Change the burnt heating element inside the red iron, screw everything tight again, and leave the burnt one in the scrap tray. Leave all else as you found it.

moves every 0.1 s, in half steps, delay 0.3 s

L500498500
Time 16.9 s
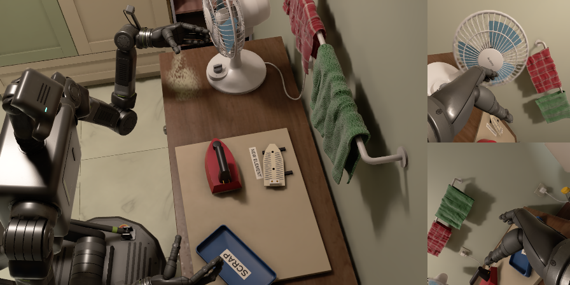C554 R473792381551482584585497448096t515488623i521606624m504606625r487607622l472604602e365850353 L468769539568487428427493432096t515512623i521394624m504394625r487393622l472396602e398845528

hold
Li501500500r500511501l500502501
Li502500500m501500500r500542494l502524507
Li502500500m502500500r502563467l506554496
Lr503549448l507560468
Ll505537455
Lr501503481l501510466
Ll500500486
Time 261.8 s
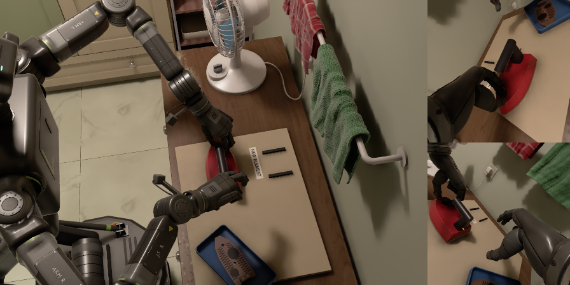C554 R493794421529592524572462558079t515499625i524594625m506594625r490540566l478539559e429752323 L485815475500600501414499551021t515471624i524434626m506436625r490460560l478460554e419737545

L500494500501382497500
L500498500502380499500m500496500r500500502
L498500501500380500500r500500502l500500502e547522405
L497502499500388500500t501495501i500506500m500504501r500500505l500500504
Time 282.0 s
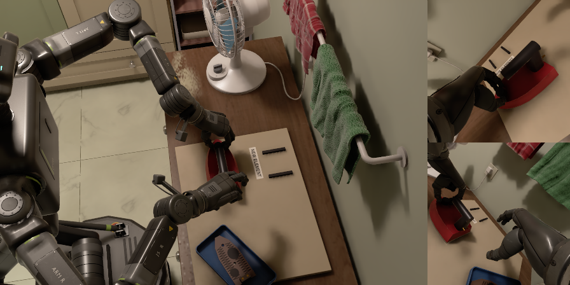C554 R493794421529593524572462558079t515499625i524594625m506594625r490540566l478539559e429752323 L485815475499600501401499514020t515470624i524435625m506436625r490459559l479459553e420747544

L497498499498506501500
Li500504499
hold
hold
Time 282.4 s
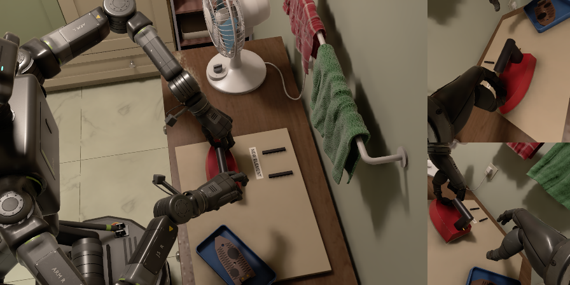C554 R493794421529593524572462558079t515499625i524594625m506594625r490540566l478539559e429752323 L485815475500600501415500553019t514470624i523435625m506436625r490458558l479459553e417745548

Lt501498500i500502500m500501500
L497496499500496500500t500499500i500501500
L497496499500470500500t500501500i500499500m500499500
L497494499500440500500t500502500i500498500m500498500
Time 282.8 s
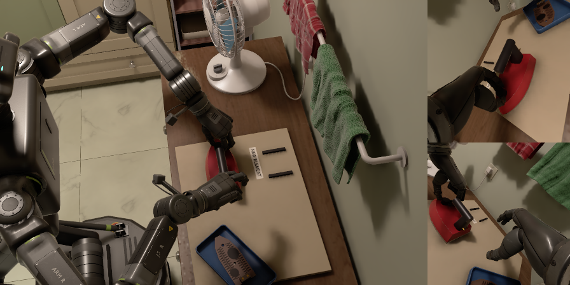C554 R493794421529592524572462558079t515499625i524594625m506594625r490540566l478539559e429752323 L485815475500600500416500554019t514470624i524435625m506436625r490458558l479459553e417745548

L498494501502410499500t500502500i500498500m500498500
L499494503502392499500t500503500i500497500m500498500
L500494500501384497500t501505500i499496500m500496500r500500502l500500502
L500496500501382497500r500500503l500501504
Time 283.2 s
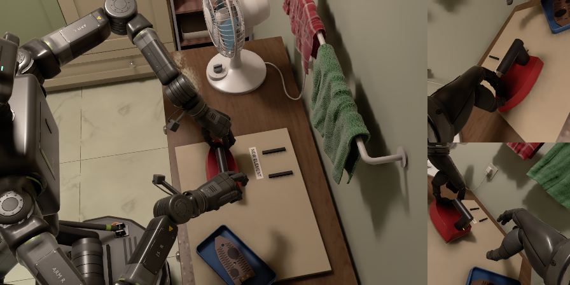C554 R493794421529592524572462558079t515499625i524594625m506594625r490540566l478539559e429752323 L484814474499600500404499529024t514472624i524433625m506433625r490458558l479459553e418746547

L500498500502380499500i500498500r500500504e550520405
L498500501500382500500t500497500i500504500m500503500r500502506l501502505
L497500502500396500500t500495500i500505500m500505500
L497502502501416502500i500506500e523520430
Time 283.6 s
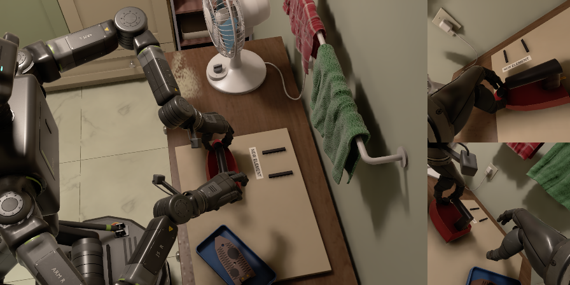C554 R493794421529592524572462558079t515499625i524594625m506594625r490540566l478539559e429752323 L485814475500600500412500453032t515477624i523429626m506429625r490458560l478460556e426749535

L497500502501450502500t500496500m500504500
Lt501498500m500501500
Lt501495499i500502499m500502499r500500498l500500498
L497498504500504500500t501498499m500500499r500500497
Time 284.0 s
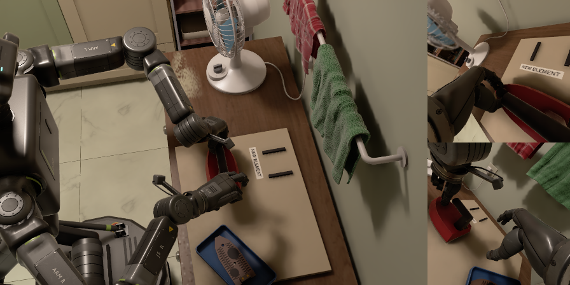C554 R493794421529592524572462558079t515499625i524594625m506594625r490540566l478539559e429752323 L485814474499600500460499408023t515473624i524435626m506434625r490460566l479461560e433754519

L499498503500530500500t500496499i500503499m500502499r500500497l501500497
L499498503500560500500r500500497
L499498503500590500500r500499498l500499498e476478568
L497498502499606498500
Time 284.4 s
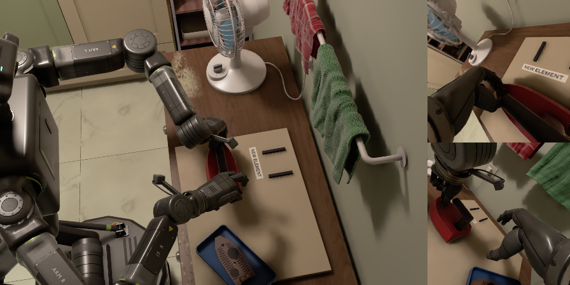C554 R493794421529592524572462558079t515499625i524594625m506594625r490540566l478539559e429752324 L484815474499600500461499408021t515472624i524435625m506436624r490460563l479461558e433754517

L497498502499616498500t500495499i499502500r500499499l500499499e457476591
L497500502500618500500t500494499r500499499l500499499
L498498501500618500500i499504499m500502500r500499498l500499498
L498498501500612500500e456486564
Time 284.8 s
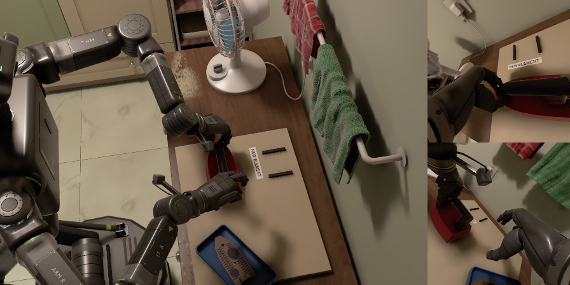C554 R493794421529592524572462558079t515499625i524594625m506594625r490540566l478539559e429752324 L485815475499600500414500448020t515472624i524436625m506436624r490459561l479460555e429751529

L497500502497602499500
L496500500497584499500t500496499i500503499
L497498499497552499500t500499500i500501500m500501500
L497496499498518501500t500501500i499500500m500499500
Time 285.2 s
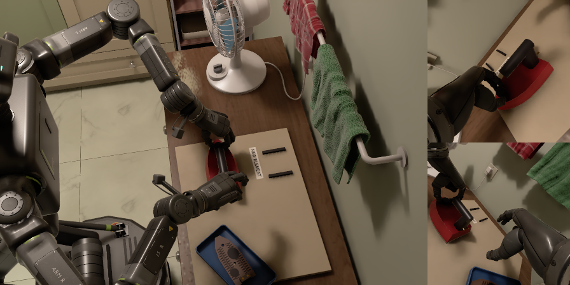C554 R493794421529592524572462558079t515499625i524594625m506594625r490540566l478539559e429752323 L485815475499600502403499525019t515471624i524435625m506436625r490458559l478459554e420748544

L497496499498478501500t500502500i500499500
L497496499500444500500t500502500i500498500m500498500
L497496499500414500500t500503500i500498500m500498500
L498494501500394500500t500505500i500495500m500495500r500500501l500500501
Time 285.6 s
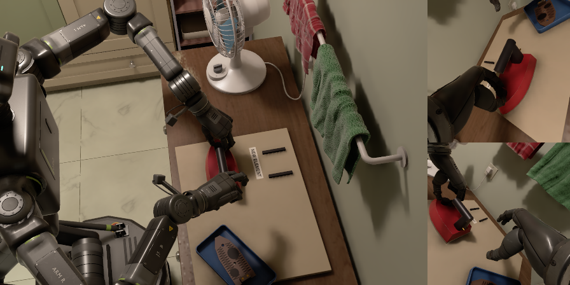C554 R493794421529592524572462558079t515499625i524594625m506594625r490540566l478539559e429752323 L485815475500600501414499552022t515471624i523434626m506435625r490458559l478459554e417747548

L500494500499382498500m500494500r500502503l500500502
L500496500501380497500m500496500r500501505e552514416
L500498500502380499500r500501505l500500502
L498500501503382501500t500498500i500503500m501502500r500500504l501502504
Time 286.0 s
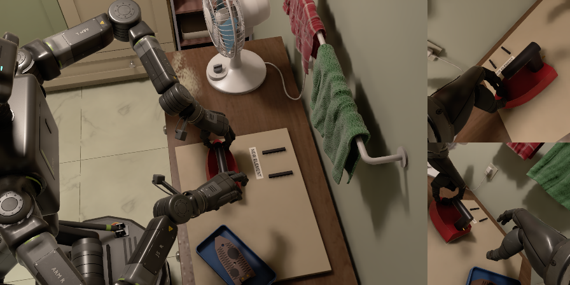C554 R493794421529592524572462558079t515499625i524594625m506594625r490540566l478539559e429752323 L484814475499600500400499493030t515476624i524430626m506431625r490458560l478459554e421749543

L497502502501394502500t500495500i500506500m501505500e535524411
L497502502501414502500t500496500i500506500m500505500e524508429
L497500502500448500500t500497500i500505500m500505500l500500501
L497498502500478500500t500501500i500501500m500501500
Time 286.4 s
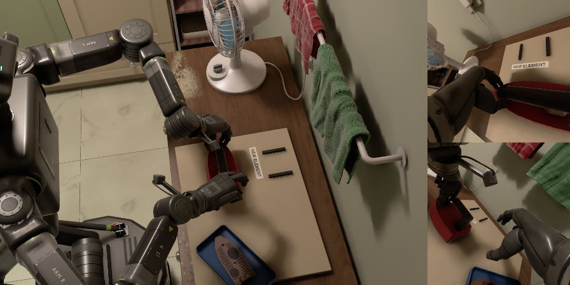C554 R493794421529592524572462558079t515499625i524594625m506594625r490540566l478539559e429752323 L485814474500600500436500423031t515476624i524430626m506429625r490460566l479461558e430753526

L497498502t501497499i500502499m500501499r500500499l500499499
L498498501500504500500t501495499i499503499m500501499r500500497l500500497
L498498501500528500500t501494499i499504499m500503499l501500497e497478515
L498498501500556500500r500500497
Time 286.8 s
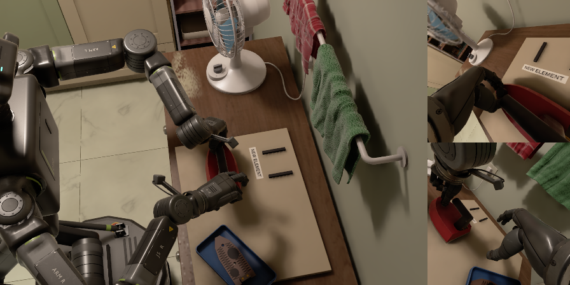C554 R493794421529592524572462558079t515499625i524594625m506594625r490540566l478539559e429752324 L484815475500600500464500407024t515474624i524435626m506434625r490460566l479461559e433754517

L497498504500586500500r500500497l500500498
L497498504500606500500t500495499l500500498
L497498502500616500500t500496499i500503499r500500497l500499498
L498498501500618500500t499495499i500504499r499499498
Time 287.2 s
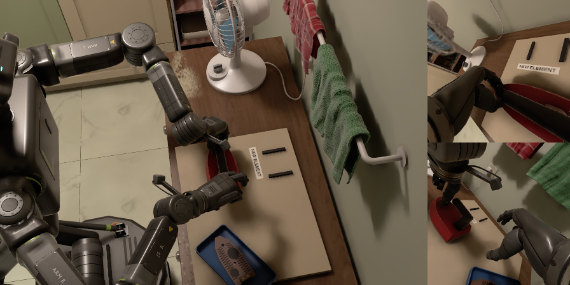C554 R493794421529592524572462558079t515499625i524594625m506594625r490540566l478539559e429752324 L485815474499600500441500419021t515472624i523436625m506436624r491460563l479461556e433751520

L498498501500618500500l500499499e452488578
L497498499497614499500r500499499l500499499
L496498500497602499500r500499499
L497500502497586499500e477486529
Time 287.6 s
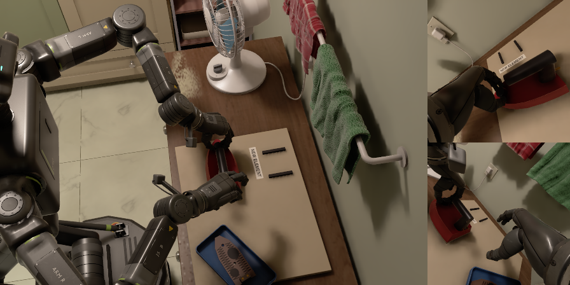C554 R493794421529592524572462558079t515499625i524594625m506594625r490540566l478539559e429752323 L485815475499600501401499485020t515471624i524436625m506436624r490459560l479460554e425749537

L498498501499556498500
L498498501498524501500
L498498501498506501500t501498500
Lt501499500i500504499
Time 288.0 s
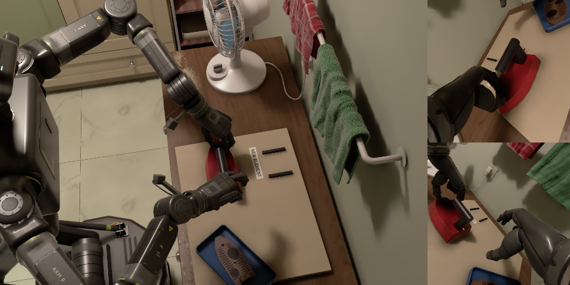C554 R493794421529593524572462558079t515499625i524594625m506594625r490540566l478539559e429752323 L485815475500600501413500549020t514471624i524436625m506436624r490459559l479459553e418746547

Lt501498500r500500501l500500501
Lt500498500i500502500
L496498500t500499500i499500500m499500500r500500499l501500500
L496496500500488500500t500501500i499499500m500499500r500500499l500500499
L496496500500462500500t500502500i500498500m500498500
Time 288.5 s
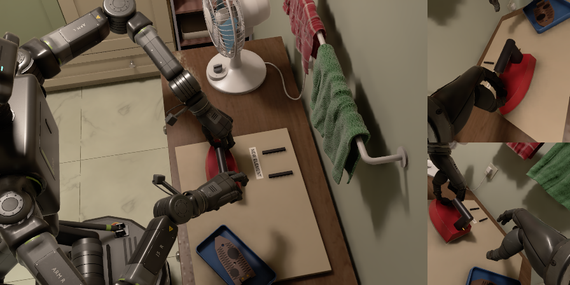C554 R493794421529592524572462558079t515499625i524594625m506594625r490540566l478539559e429752323 L485815475500600500416500554021t515472624i524436625m506436624r490459559l478459553e417746548

L497496499500432500500t500503500i500498500m501498500
L497494499500404500500t500503500i500498500m500498500
L500494500500388500500t500504500i500495500m500496500r500500502l500500502
L500496500502382499500m500495500r500500503l501501504
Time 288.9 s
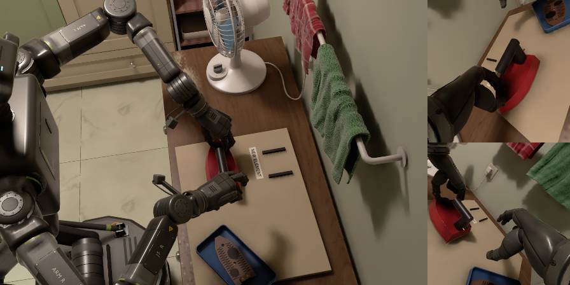C554 R493794421529592524572462558079t515499625i524594625m506594625r490540566l478539559e429752323 L484815475499600500408499539024t514473624i524434626m506433625r490459559l478459553e418746548

L500496500502380499500t501502500m500497500r500500504l500501503
L498498501502380499500r500500503e547518405
L497500502500386500500t501495500i500506499m500504500r500501504l500501504
L496502500500402500500t500495500
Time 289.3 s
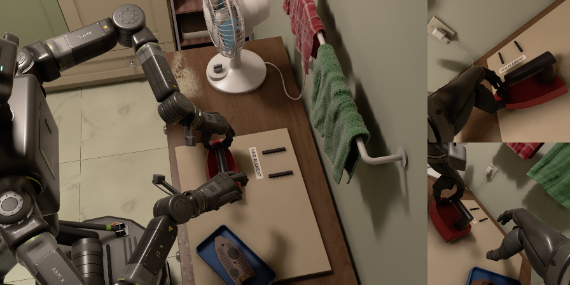C554 R493794421529592524572462558079t515499625i524594625m506594625r490540566l478539559e429752323 L484814475499600500406499465033t514477624i524429626m507429625r490459561l478460556e425750538

R497498502 L496504500501426502500i500506500m500504500e520508438
L497500502501460502500t500497500m500504500
L499496503t500499500i500499500m499500500
Lt500495499i499501499m500501499r500500498l501500498
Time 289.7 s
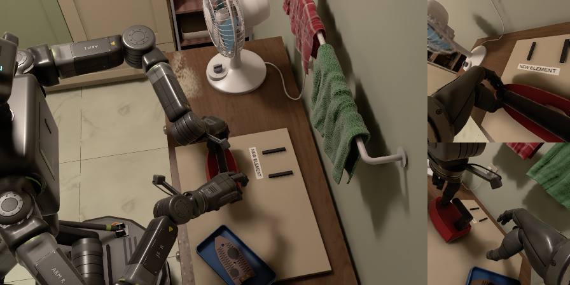C554 R493794421529592524572462557079t515499625i524594625m506594625r490540566l478539559e429752323 L484815474500600499454499411025t515473624i524434625m507432625r490460565l478461560e432754521

L498498501500512500500t500497499r500500497e498488505
L498498501500540500500t500496499m500502500l501500497
L499498503500570500500i500502500r500499498e484472553
L497498504500596500500r500499498l500499498
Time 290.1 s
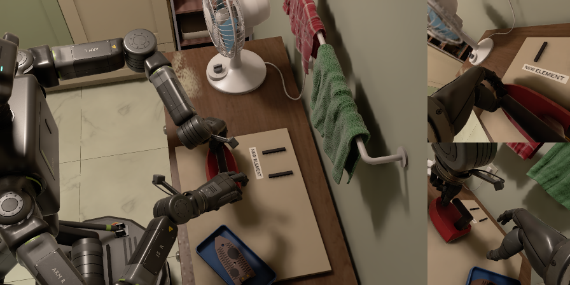C554 R493794421529592524572462558079t515499625i524594625m506594625r490540566l478539559e429752323 L484815474499600500464500407022t515472624i524435625m506434624r490460565l479461559e434754517

L497498504500610500500
L497498504500616500500l500499499
L497500502499618498500t499495499r500500499l500500499
L497498502497618499500i500502500m500501500r499499498l500500498
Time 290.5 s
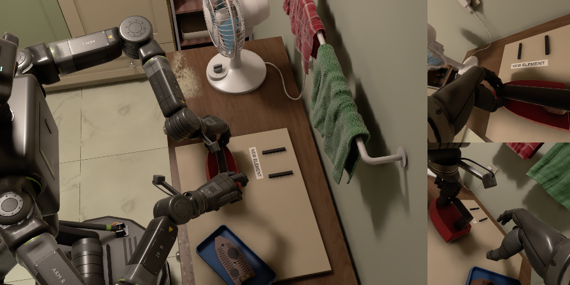C554 R493794421529592524572462557079t515499625i524594625m506594625r490540566l478539559e429752323 L484815474499600500423500437021t516472624i524435625m506435625r490459562l479460556e431749525

L498498501497612499500t500495499i500503499e456486561
L498498501500600500500i500504499m500502499r500499498l500499498
L498498501499576498500t500497499i500503499m500501499r500500499l500500499
L498496501497544499500t500499500i500501500m500501500r500500501l500500501
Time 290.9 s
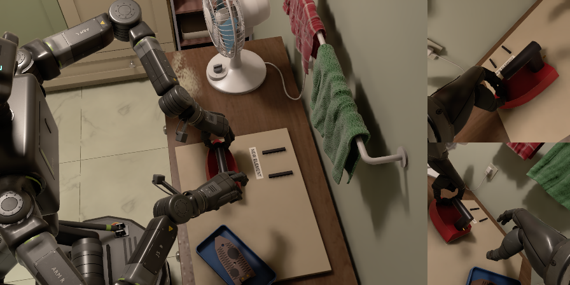C554 R493794421529592524572462558079t515499625i524594625m506594625r490540566l478539559e429752323 L484815475499600501401499511020t515470624i524434626m506435625r490458560l478460554e422748542

L498496501497506499500t500501500i500499500m500499500
L497494499500468500500t500502500i500498500m500498500
L497494499500434500500t500502500i500497500m500497500
L499494498500406500500t500503500i500497500m500497500
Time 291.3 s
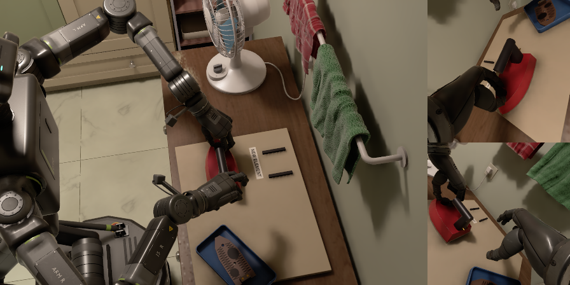C554 R493794421529593524572462558079t515499625i524594625m506594625r490540566l478539559e429752323 L484815475500600501415499553021t515471624i524434625m506435625r490458559l478460554e417745548

L500496500499390498500t500504500i500495500m500496500r500501501l500500501
L500496500501382497500t500504500i499497500r500502503l500500502
L498496501502380499500t500504500r500502503e551516414
L498498501501380502500r500501503l500500502
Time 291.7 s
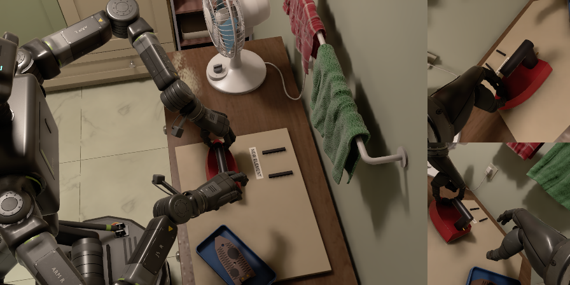C554 R492794421529592524572462558079t515499625i524594625m506594625r490540566l478539559e429752323 L484814474499600500400499507027t515473624i524431625m506431625r490458560l478460555e420747545

L498500501500386500500t500496500i500504500m500503500r500500503l501501503e541520406
L496502500503402501500t500496500i500505500m500504500
L497502502503424501500i500505500m500504500l501501502
L497500502500456500500t500497500i500505500m500504500
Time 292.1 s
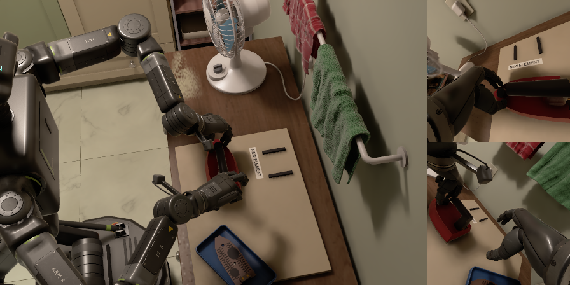C554 R493794421529592524572462558079t515499625i524594625m506594625r490540566l478539559e429752323 L485814474500600499427499432033t515477624i523429625m506429625r490460564l478460557e429751529

Lm500504500
L497498502500498500500t500497500
L497498502501510502500t501498500m501500500
L498498501500536500500t501495499i500503499m500500499r500500497l500500498
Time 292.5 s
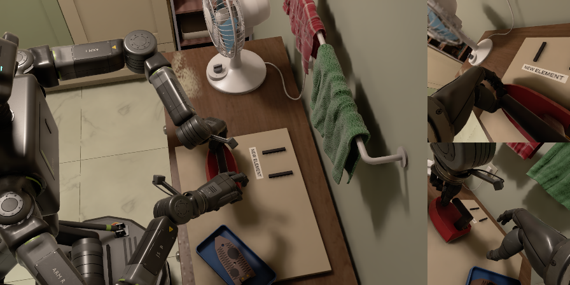C554 R493794421529592524572462557079t515499625i524594625m506594625r490540566l478539559e429752323 L484815474500600500464500407023t515473624i523435626m506434625r490460566l479461560e433755517

L499498503500566500500l501500497e486480549
L499498503500594500500t500494499i500505499m500503500r500500497
L498498501500610500500r500500497l501500497e466474586
L497498502500618500500m500502500r500500497
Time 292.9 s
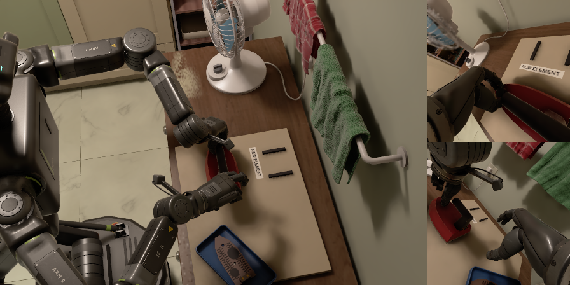C554 R493794421529592524572462558079t515499625i524594625m506594625r490540566l478539559e429752323 L484815474500600500450500413021t515472624i524436625m506436624r490460564l479461558e433755519

L497500502500618500500l500500498e450482587
L497500502498616501500i499504499r500499498l500499498
L496500500498610501500e456484561
L496500500497598499500
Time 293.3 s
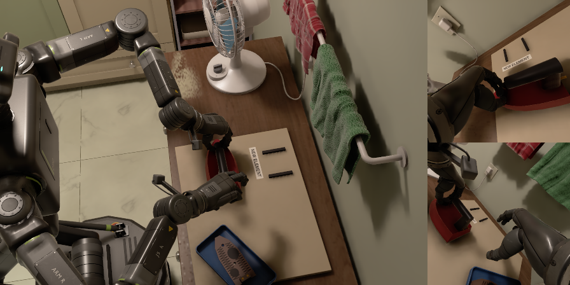C554 R493794421529592524572462558079t515499625i524594625m506594625r490540566l478539559e429752323 L484815475499600501404500471020t515471624i524436626m506437625r490460561l479461555e427750534

L498500501497580499500
L498500501497548499500t500496499r500498499l500499499
hold
hold
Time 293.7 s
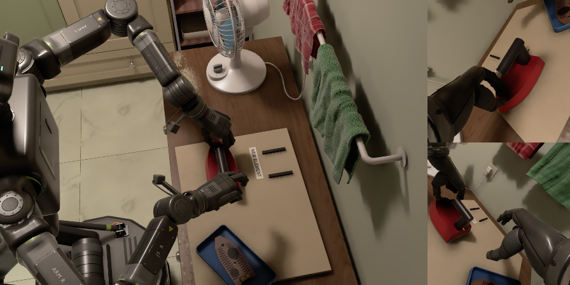C554 R493794421529593524572462558079t515499625i524594625m506594625r490540566l478539559e429752323 L484815475500600501409499541020t515471624i524436626m506436625r490460559l479460553e419747547

hold
L497498502t501497499i499503499
L497496502500494500500t500499500i500501500m500501500
L496496500501470502500t500501500i500499500m500499500
L496496500501440502500t500502500i500499500m500499500
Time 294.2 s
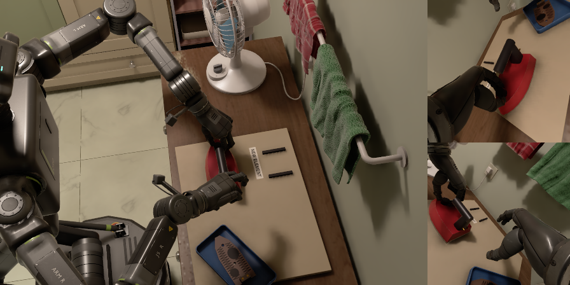C554 R493794421529592524572462558079t515499625i524594625m506594625r490540566l478539559e429752323 L485815475500600500415500553020t514471624i524436626m506436625r490458558l479459553e417747548

L497496499500412500500t500502500i500498500m500498500
L498494501501392497500t500503500i500498500m500498500
L500494500501382497500t500505500i500493499m500495499r500501502l500501501
L500496500501382497500r500502503l500502503e550516417
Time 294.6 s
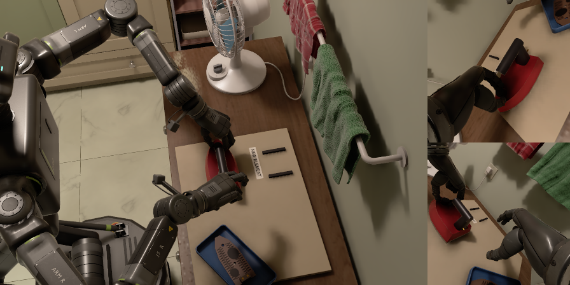C554 R493794421529592524572462558079t515499625i524594625m506594625r490540566l478539559e429752323 L484815475499600501404499529023t514472624i524434626m506433626r490458558l479459553e418747547

L500498500500380500500t501503500i500497500m500497500r500502504
L498500501500384500500t501497500i500503500m500503500r500501506l501501506e543520405
L496502500501398502500t501495500
L496500500501416502500i500505500m500505500l500500503e524510429
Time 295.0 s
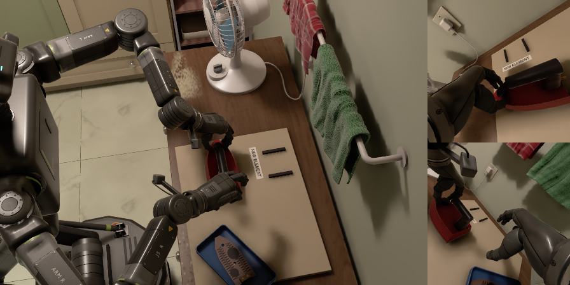C554 R493794421529592524572462558079t515499625i524594625m506594625r490540566l478539559e429752323 L484814475500600500412500452034t514477624i524427625m506429625r491459561l478461555e426751535

L497500502500450500500t500496500i500505500m500504500
L498498501500480500500i500505500m500504500
Li499500500m500500499
L499498503500504500500t501495498i499500499m500500499r500500497l501500498e499490503
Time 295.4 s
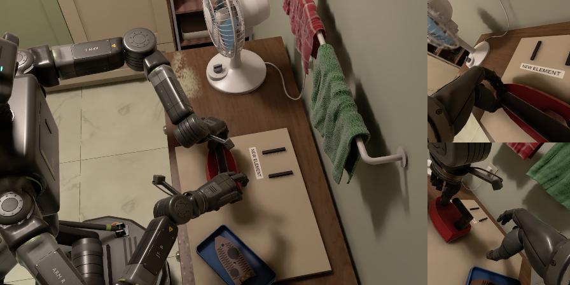C554 R493794421529592524572462558079t515499625i524594625m506594625r490540566l478539559e429752323 L484815474499600500460499408025t515473624i524432625m506433625r491460566l479461560e433755519

L499498503500530500500t501495499e496476518
L499498503500560500500t501494499i500503500m500503500r500500497l501500497
L499498503500590500500i500503500r500500497
L497498504500608500500t500495499m500502500l500500497
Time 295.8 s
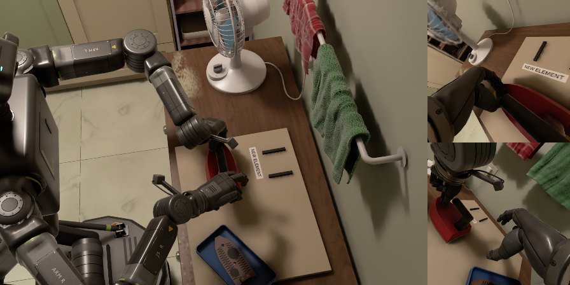C554 R493794421529592524572462558079t515499625i524594625m506594625r490540566l478539559e429752323 L484815474499600500461500408022t515472624i523434625m506435624r491460564l479461558e433754517

L497498504500616500500t499494499r499500497
L497498502499620498500r499499498l500499498
L497498502499618498500e449488581
L497500502499614498500m500502500r500499499l500499499
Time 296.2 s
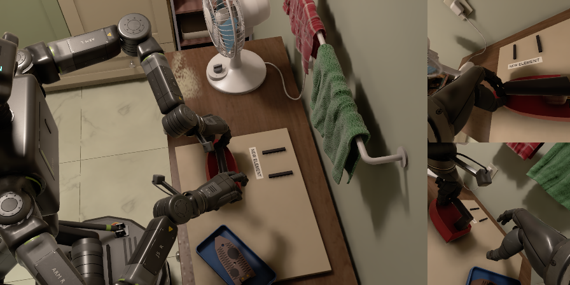C554 R493794421529592524572462558079t515499625i524594625m506594625r490540566l478539559e429752323 L484815474499600501415499448020t516471624i523435625m506436625r491460561l479461555e429750529

L498500501498602501500
L498498501498586501500t500496499r500499499l500499499
L498498501499554498500t500499500i500501500m500501500l501500500e489488513
L497496499t500501500i500499500m500500499r500500501l500501501
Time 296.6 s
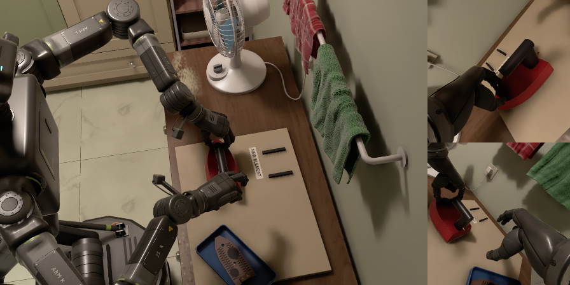C554 R493794421529592524572462558079t515499625i524594625m506594625r490540566l478539559e429752323 L484815475500600501403499524020t515470624i524435625m506436625r490459559l479460554e420748544

L497496499499486498500t500501500m500499500r500501501
L497494499498456501500t500502500i500498500m500498500
L497494499498432501500t500502500i500497500m500497500
L498494501500418500500t500505500i500495500m500495500e525506467
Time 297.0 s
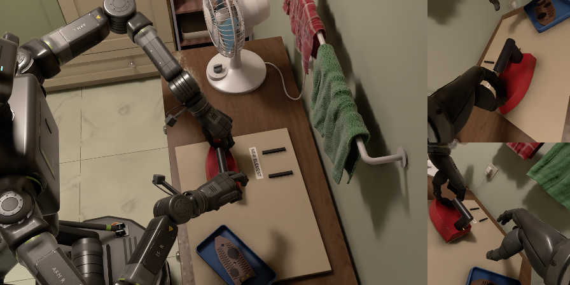C554 R493794421529592524572462558079t515499625i524594625m506594625r490540566l478539559e429752323 L484815475500600501415500552022t515471624i524434625m506435625r490459559l478460554e417745548

L498494501501410497500t500505500i500497500m500495500r500500502l501500502
L500496500501408497500t500504500i500498500m500497500r500501503l501500504
L498500501500408500500e542510433
L498500501500408500500t500497500i500502500m500502500r500500505l500500504
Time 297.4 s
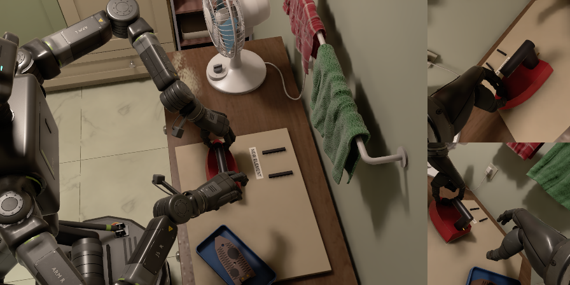C554 R493794421529592524572462558079t515499625i524594625m506594625r490540566l478539559e429752323 L484814475499600500400499507030t515475624i524429625m506430625r490460560l478460554e420747545

L498500501500418500500t500494500i500505500m500505500
L497502499501432502500l500500501
L497500502501458502500t500496500i500505500m500505500
Li500501500m500501500
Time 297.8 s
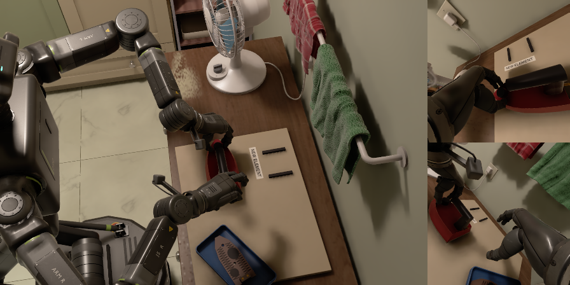C554 R493794421529593524572462558079t515499625i524594625m506594625r490540566l478539559e429752323 L484814475500600500415500447031t515476624i524430625m506430625r490460565l479461559e427749533

Lt500494498i500503499m500502499r500500497l500500498
L498498501500504500500l501500497
L498498501500522500500t500493498i499503499m500502499r500500497e495488512
L498498501500542500500m500502500r500500497l501500498
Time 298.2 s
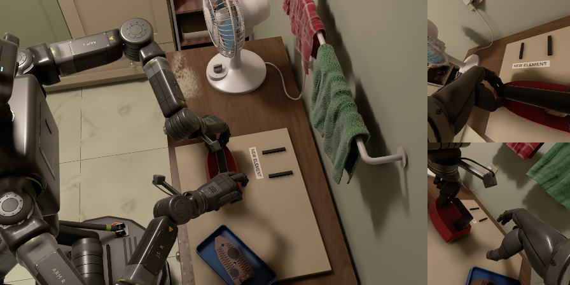C554 R493794421529592524572462557079t515499625i524594625m506594625r490540566l478539559e429752323 L484815475499600500431499427023t515472625i524434625m506434625r490460566l479461559e431752526

L499498503500556500500i499504499r500500497l500500498
L499496503499556498500t501495499r500500497l500500498
L498496501499540498500r500499498l500499498
hold
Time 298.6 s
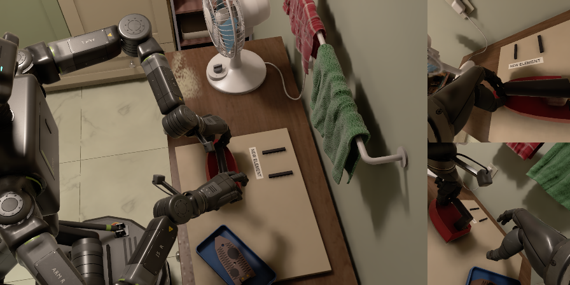C554 R493794421529592524572462558079t515499625i524594625m506594625r490540566l478539559e429752323 L484815474499600500419499441020t515470624i523434625m506436625r490460562l479461556e430750528

L498498501
Lt500494499i500503500r499499499l500499499
hold
Lt500488497i500506499m500504498
